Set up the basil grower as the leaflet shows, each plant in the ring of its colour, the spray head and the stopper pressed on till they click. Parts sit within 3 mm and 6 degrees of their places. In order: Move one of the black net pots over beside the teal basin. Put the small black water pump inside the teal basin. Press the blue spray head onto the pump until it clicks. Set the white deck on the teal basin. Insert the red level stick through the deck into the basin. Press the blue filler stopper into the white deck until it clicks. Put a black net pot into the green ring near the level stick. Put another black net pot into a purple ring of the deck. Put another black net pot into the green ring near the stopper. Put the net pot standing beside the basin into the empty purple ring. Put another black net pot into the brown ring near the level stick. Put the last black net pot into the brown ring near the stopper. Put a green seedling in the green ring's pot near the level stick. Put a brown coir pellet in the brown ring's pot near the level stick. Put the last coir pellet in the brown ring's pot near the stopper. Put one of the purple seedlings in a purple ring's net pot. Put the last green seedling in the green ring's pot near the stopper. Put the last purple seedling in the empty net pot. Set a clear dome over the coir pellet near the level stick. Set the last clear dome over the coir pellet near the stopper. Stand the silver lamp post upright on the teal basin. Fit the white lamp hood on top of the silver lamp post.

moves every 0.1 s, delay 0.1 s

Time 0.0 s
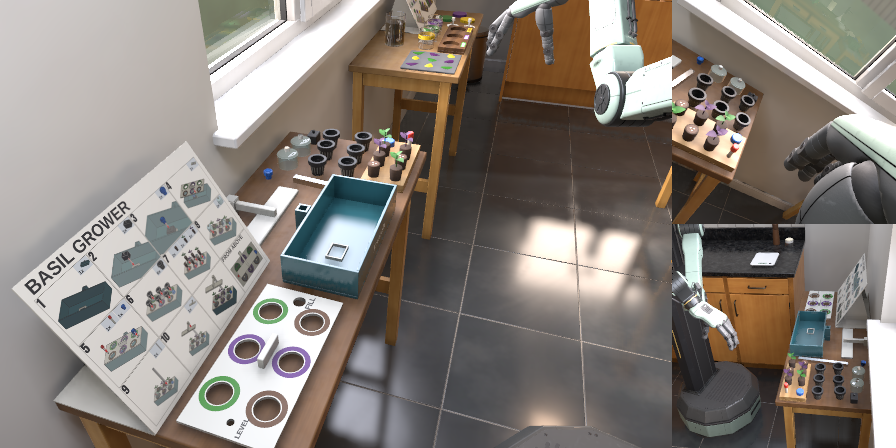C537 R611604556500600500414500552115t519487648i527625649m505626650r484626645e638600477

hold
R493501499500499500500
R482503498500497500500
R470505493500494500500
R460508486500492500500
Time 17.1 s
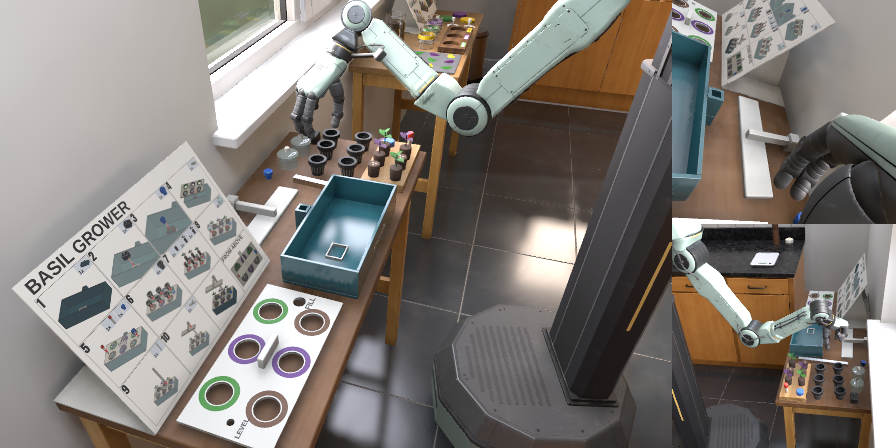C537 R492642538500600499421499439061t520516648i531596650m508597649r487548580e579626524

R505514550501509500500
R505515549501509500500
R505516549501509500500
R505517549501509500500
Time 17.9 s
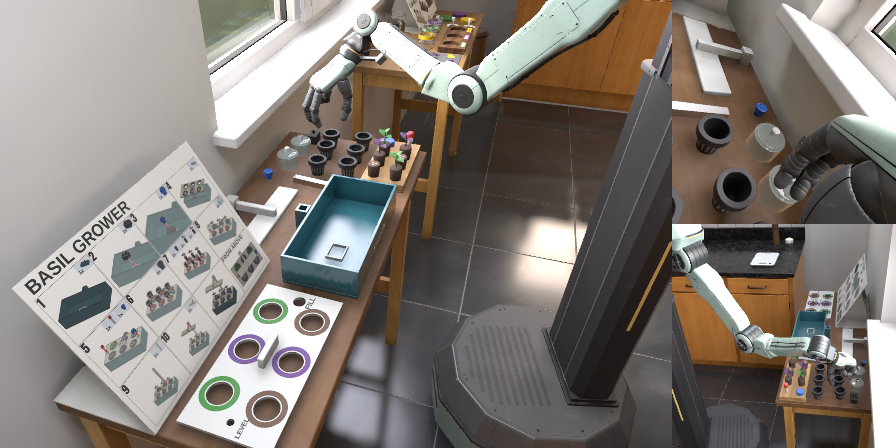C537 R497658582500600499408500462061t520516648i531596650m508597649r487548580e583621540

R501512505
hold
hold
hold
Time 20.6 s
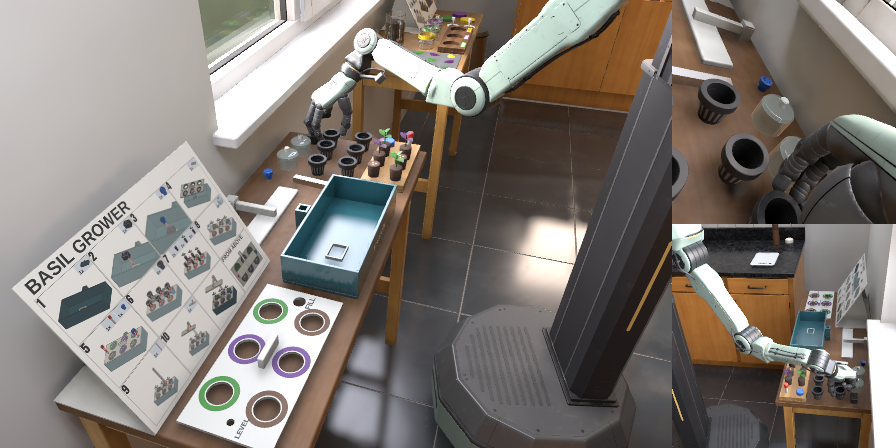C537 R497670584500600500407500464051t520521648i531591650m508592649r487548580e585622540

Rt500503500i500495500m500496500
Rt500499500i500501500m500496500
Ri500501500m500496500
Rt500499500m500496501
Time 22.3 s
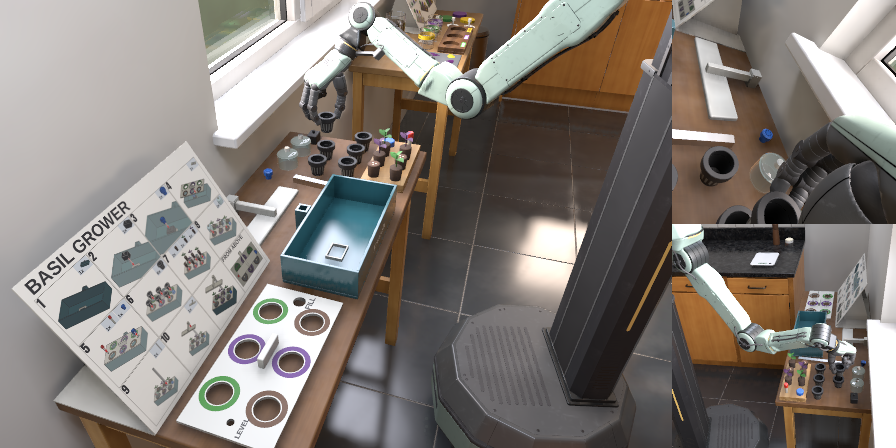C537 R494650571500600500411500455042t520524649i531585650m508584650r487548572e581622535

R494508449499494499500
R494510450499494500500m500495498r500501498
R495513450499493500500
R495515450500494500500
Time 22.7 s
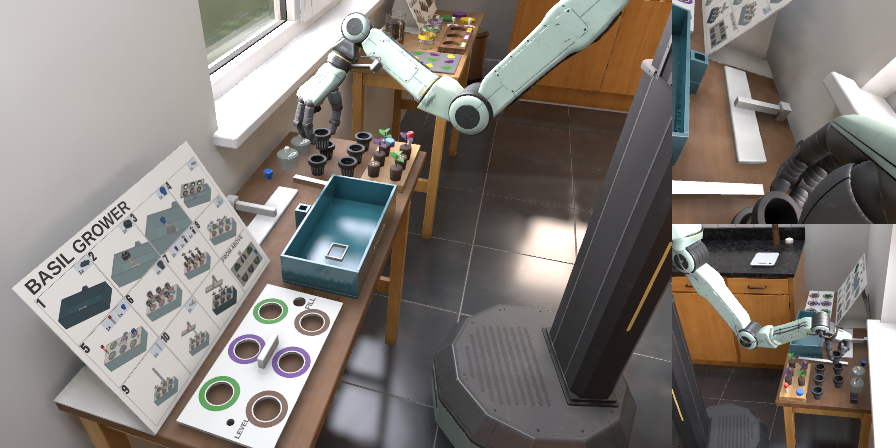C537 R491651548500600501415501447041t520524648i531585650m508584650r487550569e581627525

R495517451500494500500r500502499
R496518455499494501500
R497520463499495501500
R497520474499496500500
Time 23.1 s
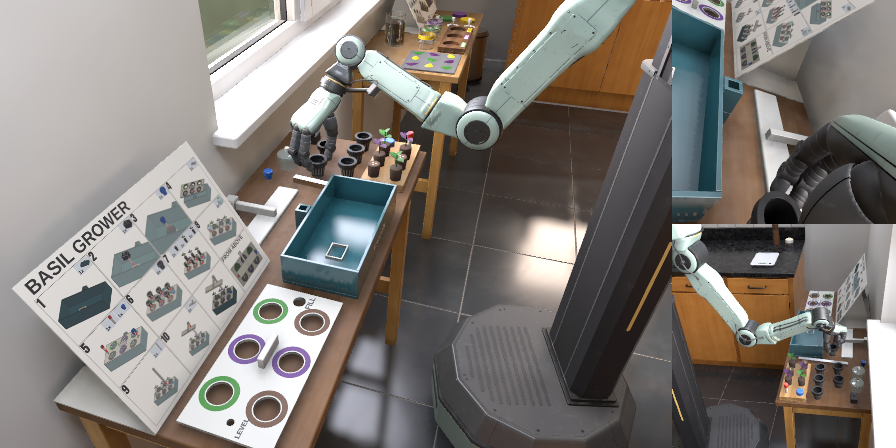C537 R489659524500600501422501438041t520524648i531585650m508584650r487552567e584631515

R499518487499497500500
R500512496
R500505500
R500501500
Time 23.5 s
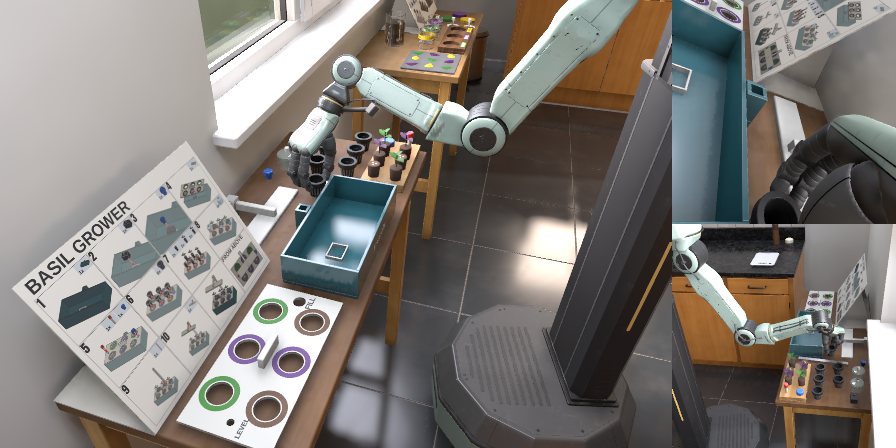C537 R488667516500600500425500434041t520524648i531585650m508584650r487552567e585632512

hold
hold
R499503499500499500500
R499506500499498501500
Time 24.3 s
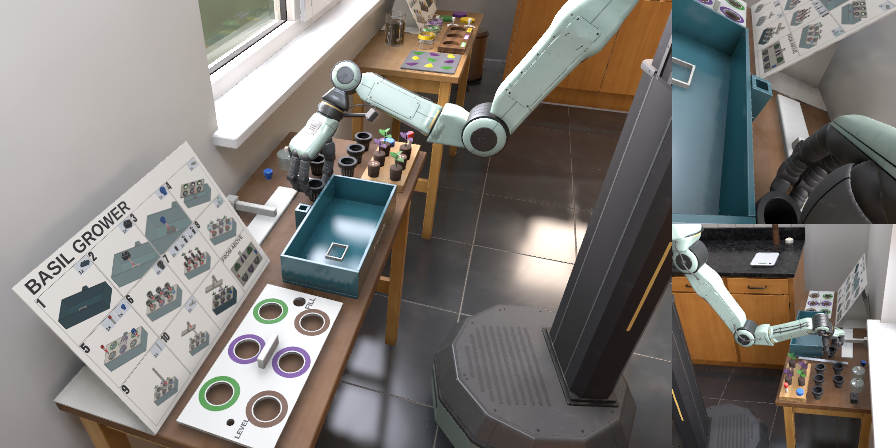C537 R487670516499600499426499433041t520524648i531585650m508584650r487552567e586632512

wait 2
Rt500507499i499497499m500497499
Rt500502500i500499500m500499500
Rt500499500i500501500m500501500
hold
Rt500499500i500501500m500501500
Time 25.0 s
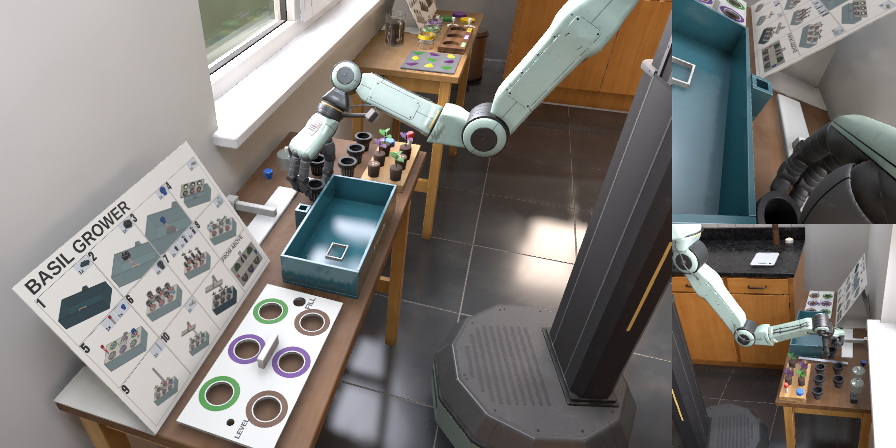C537 R487670516499600499426499433044t520523648i531587650m508585650r487552567e586632512

Ri500501500m500501500
Rt500497500i500503500m500503500
Rt500493500i500507500m500509500r500498504
Rt500493500i500508500m500510500r500497507
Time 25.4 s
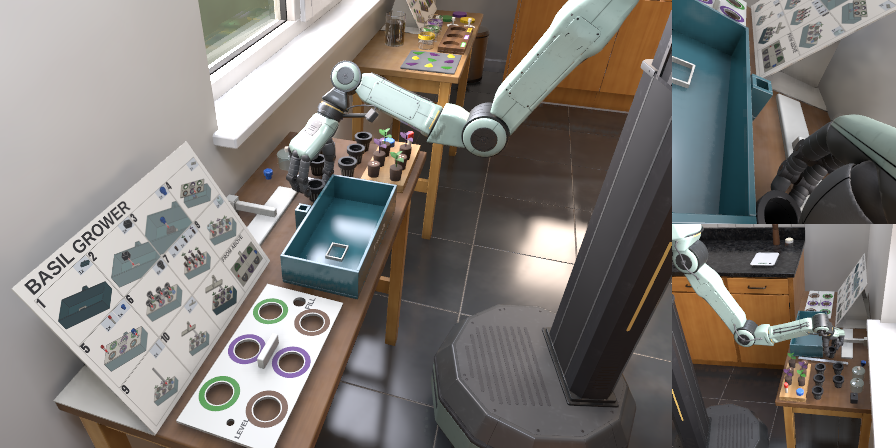C537 R487670516499600499426499433048t520521648i531589650m508587650r487552567e586632512

Rt500496500m500507500r500497508
Rr500498507
Rt500501500r500499505
R500499500r500500504
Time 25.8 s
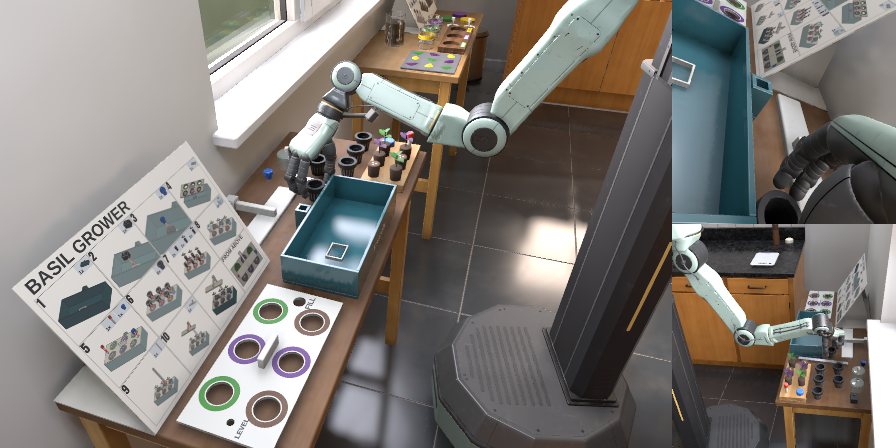C537 R487670516499600499426499433061t519515648i531596650m508596650r487548577e586632512

R500493500
R500487500
R500487500
R500489500
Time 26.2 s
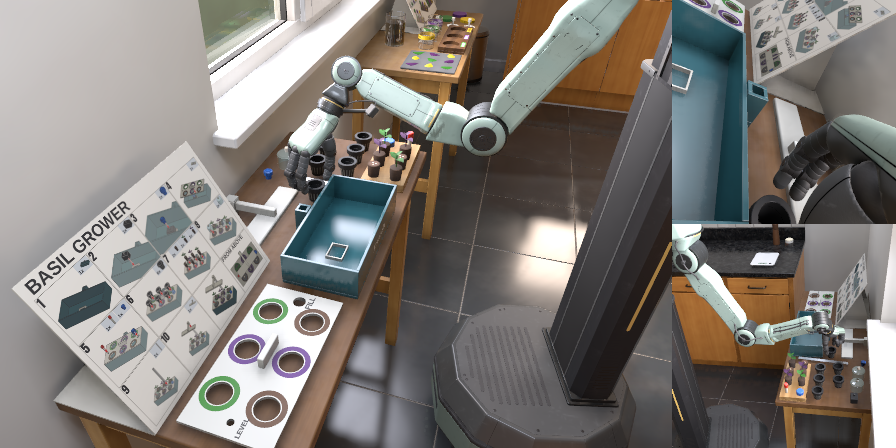C537 R487667516499600499426498433060t519516648i531596650m508596650r487549579e585632512

R500494500
hold
hold
R500493508500504500500t500502500i500498500m500498500
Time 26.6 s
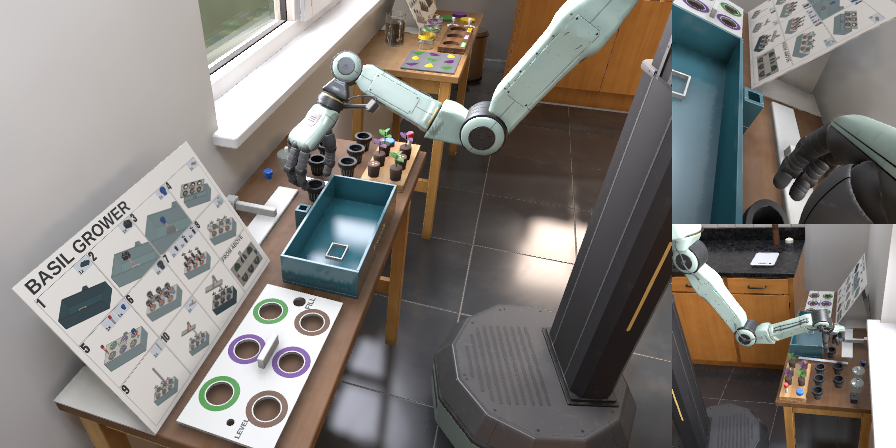C537 R487664516499600499426498433060t519516648i531596650m508596650r487549579e584632512

R501487518500508500500t500505500i500495500m500495500
R501488530499512500500m500495500
R501491540499516500500t500504500i500495500m500495500
R501494546500518501500t500504500i500495500m500495500
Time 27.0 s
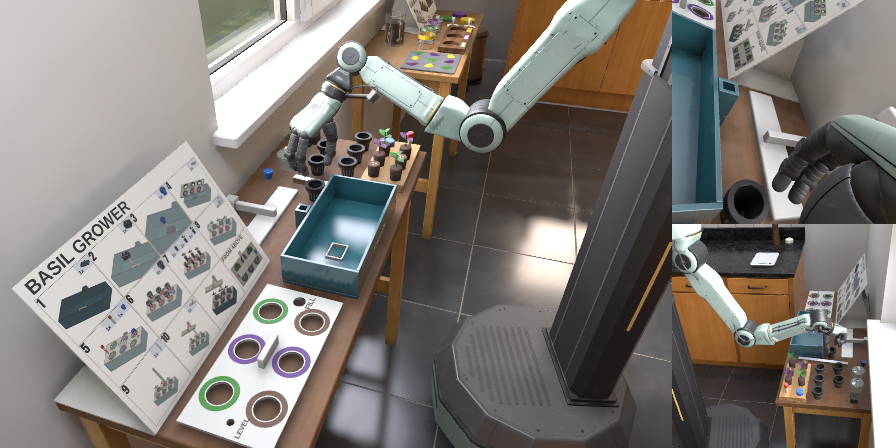C537 R488660526499600498417498445052t520520649i531591650m508591650r487549579e585632515

R501497547501518501500
R501499547501518501500t500499500i500499500m500499500
R501500547501518501500t500504500i499497500m500498500r500500499
R502500547501517500500t500501500i499500500m499500500r500500501
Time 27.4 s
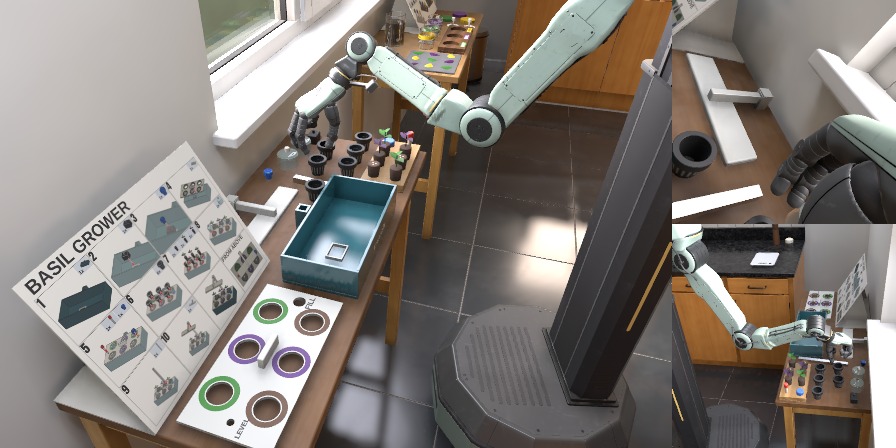C537 R488659548497600499405497470046t520523649i531587650m508587650r487549579e587631520

R501500547501518500500t500501500i500499500m500499500r500500501
R500501547501518501500t500501500i500501500m500501500r500500501
R501502546501518501500t500501500
R502502547501518501500t500501500
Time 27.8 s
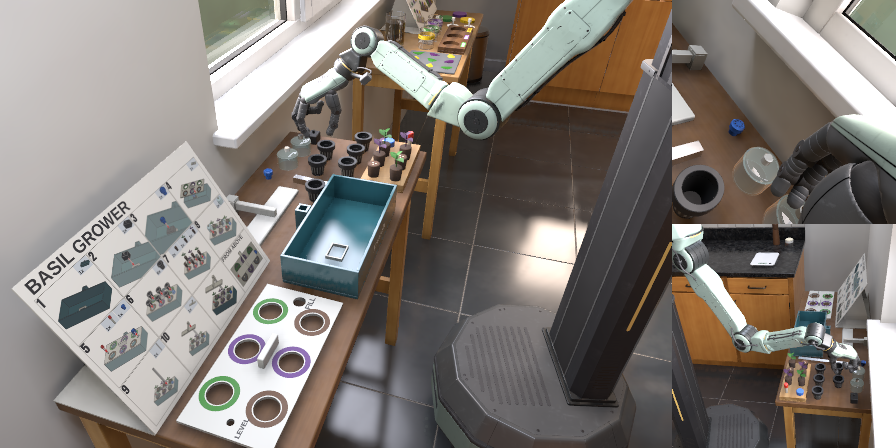C537 R489659566496600499400496494043t520524649i531587650m508587650r487549580e587629526

R501503546501517501500
R500508539501516501500
R500513531501515501500
R498514518501510501500
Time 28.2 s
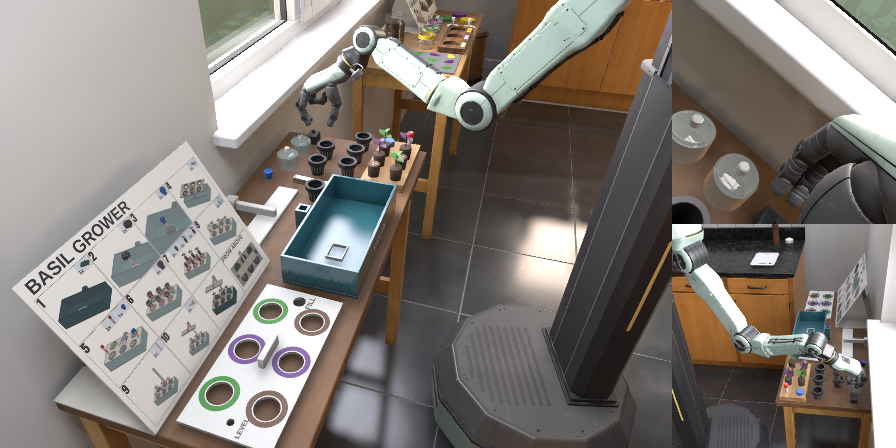C537 R489662588495600500403495523043t520525649i530587650m508588650r487549580e586627531

R497513506501505500500
R497508500501502500500
R499503499
hold
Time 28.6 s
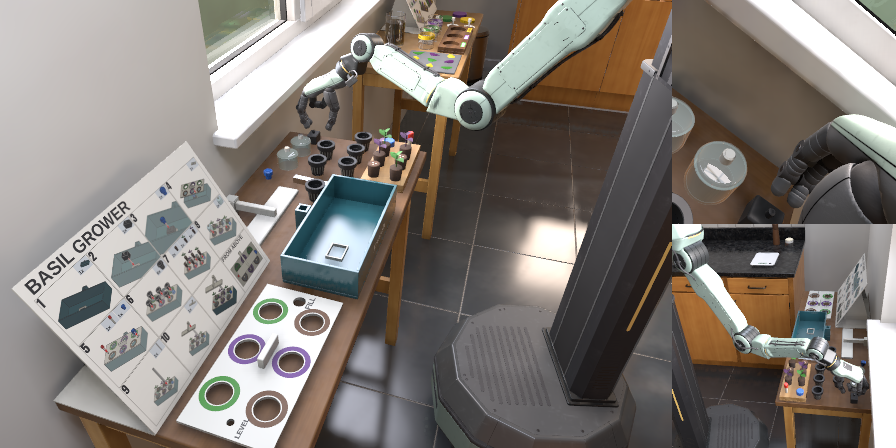C537 R488666591495600501405495531043t520525649i530587650m508588650r487549580e586627532

hold
R495505500
R490511501
R491516502
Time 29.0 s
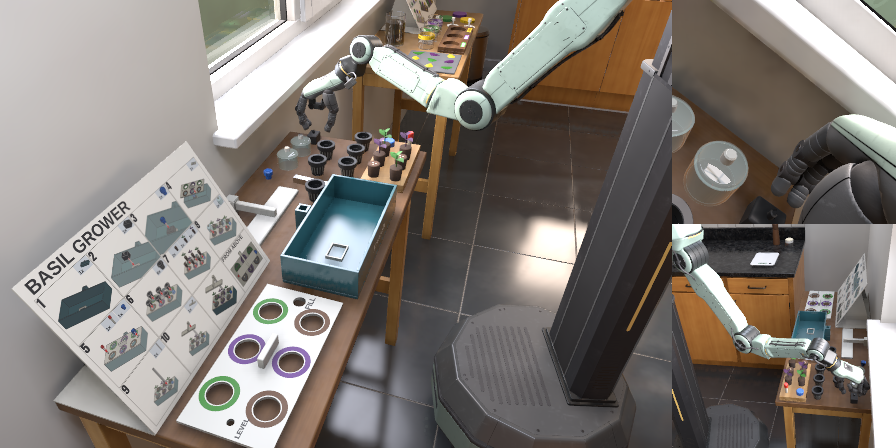C537 R487667591495600502405495530043t520525649i530587650m508588650r487549580e586626532

R494517502
R497513501
R499507500
R500503500
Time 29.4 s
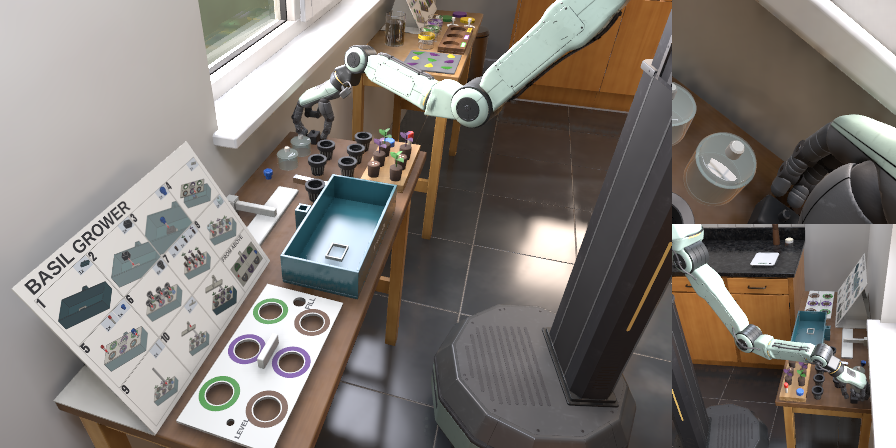C537 R484674592495600501405495530043t520525649i530587650m508588650r487549580e584625533

R500501500
hold
R500500500
Rt500501500i500498500m500498500
Rt500505500i500495500m500495500
Rm500495500
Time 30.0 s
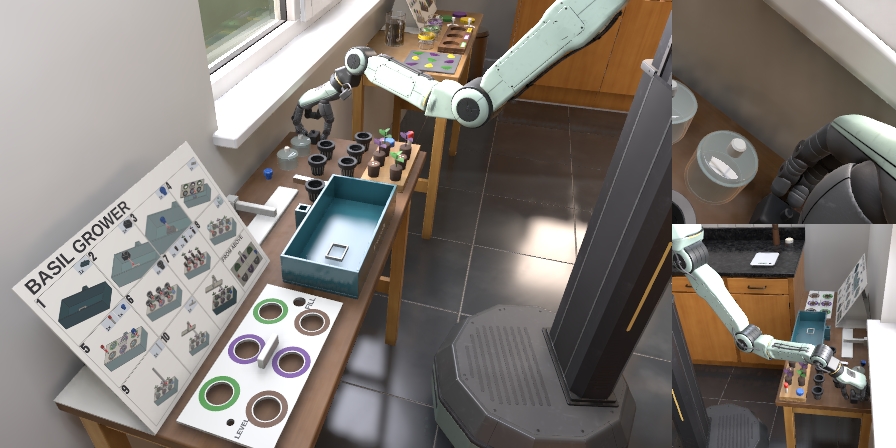C537 R484675592495600502405495530043t520525649i530587650m508587650r487549580e584625532

Rt500504500i500495500m500495500
Rt500504500i500495500m500495500
Rt500504500i500495500m500495500
Ri500495500m500495500
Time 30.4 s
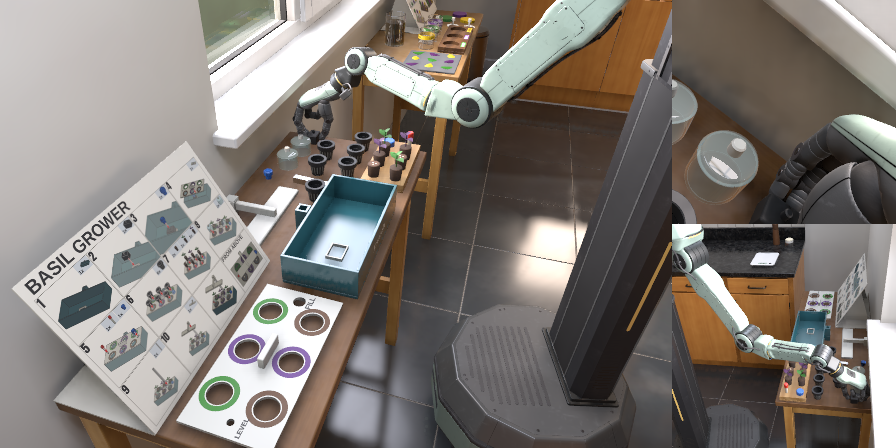C537 R484675592495600502405495530032t520530649i530581650m508582650r487549580e584625532

Rt500499500i500499500m500498500
Rt500507499i500497499m500497499r500500499
Rt501515496i499494498m500495497r500500496
R501499499t501521494i499491497m500492496
R507493497t501519495r500500496
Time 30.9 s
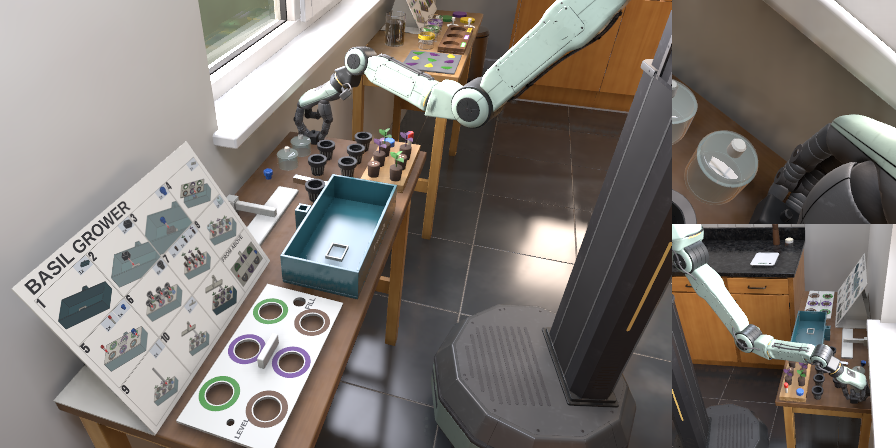C537 R484675592495600502405495530026t520532649i530577650m508578650r487549579e584625532

R515485495i499490497m499491497r500500497
R525479492t502518495r500500497
R533475487r500500497
R532475477r500501497
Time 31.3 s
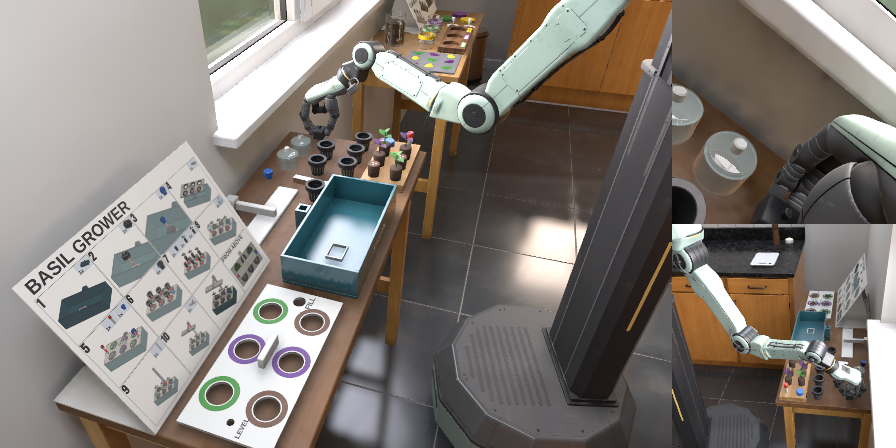C537 R491669590495600502405494530025t520533648i531577650m508577649r487549574e589629530

R527478466
R519483457500500499500r500501497
R512487452
R507490450r500501497
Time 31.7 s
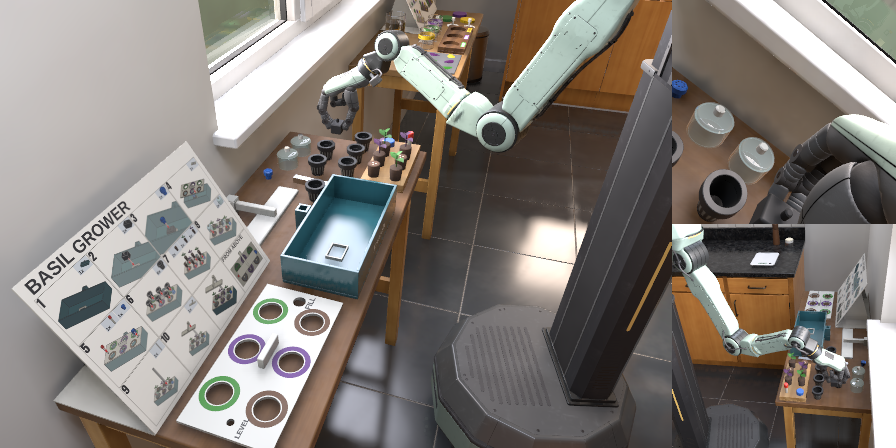C537 R503659576494600503405493531025t520533648i531577650m508577649r487550571e599636520

R504492450
R502494449
R501495448r500501499
R500495448
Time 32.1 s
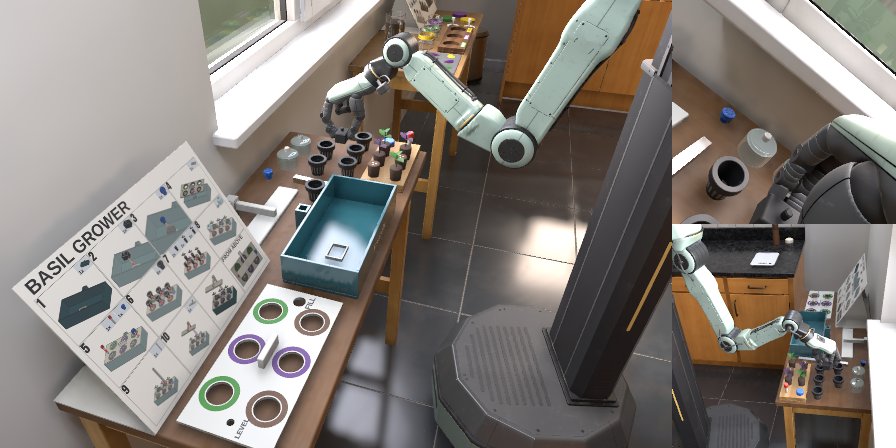C537 R505655554494600503405494531025t520533648i531577650m508577649r487551568e605640510

R499495448
R499496448
R498497449499500500500
R497498449
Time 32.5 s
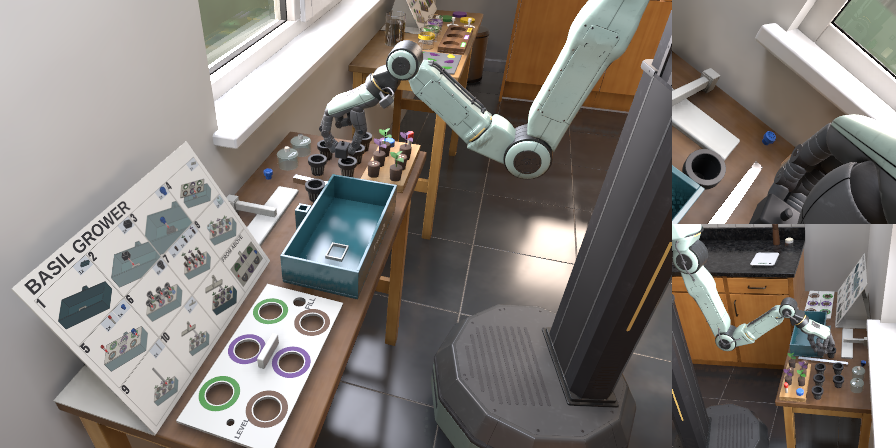C537 R505653530495600503405494531025t520533648i531577650m508577649r487551567e609642502

R497498449
R497498449
R497499449499500500500
R497501450
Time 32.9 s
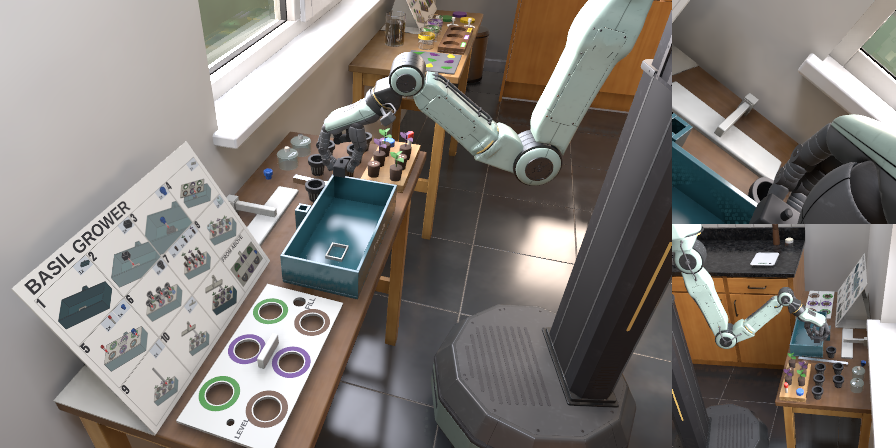C537 R503652507495600503405494531025t520533648i531577650m508577649r487551567e610642496

R497502450
R497504449
R497507450499500500500
R497512451
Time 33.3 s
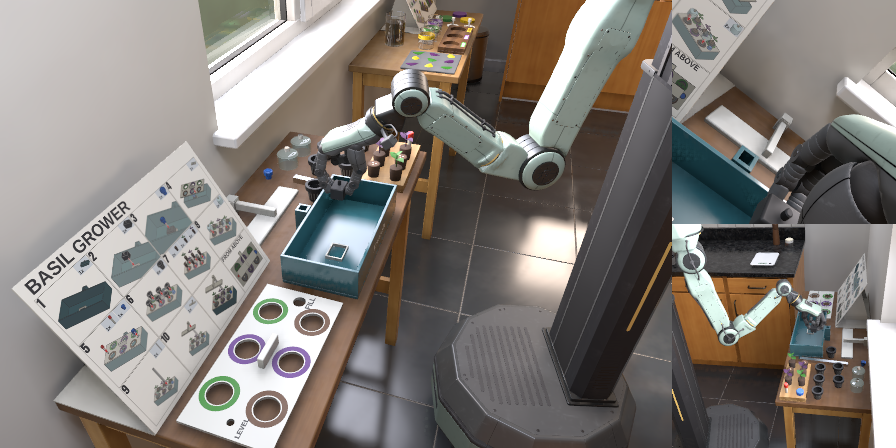C537 R502653484495600503405494532025t520533648i531577650m508577649r487551567e608642491

R497516454
R498521464
R499525476499500500500
R500523488
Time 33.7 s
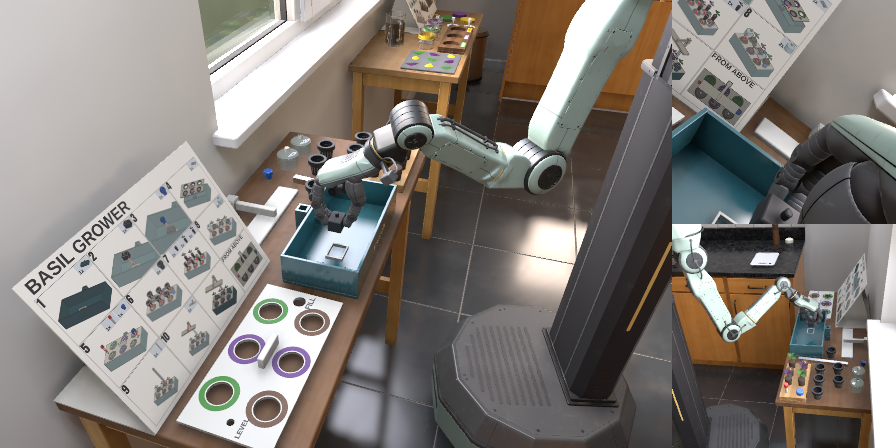C537 R501660464495600502405494532025t520533648i531577650m508577649r487551567e607641486

R500516496
R500508500
hold
hold
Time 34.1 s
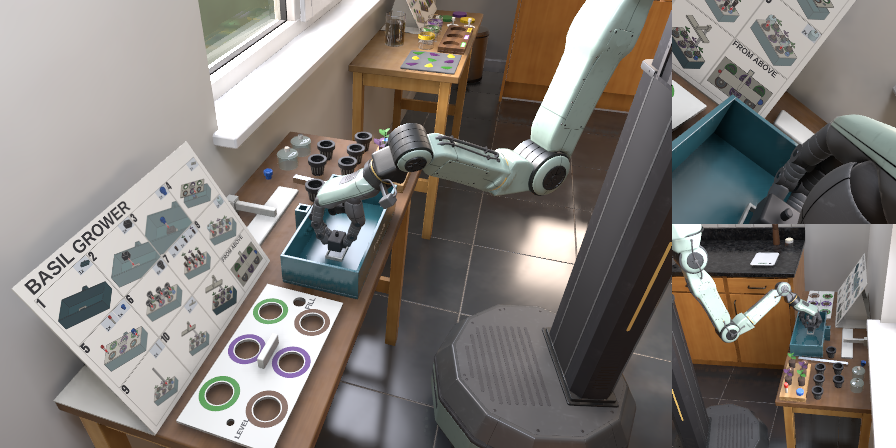C537 R501668461495600502405495532025t520533648i531577650m508577649r487551567e608641486

hold
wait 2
R500503500
R500507500499500499500
R500508500
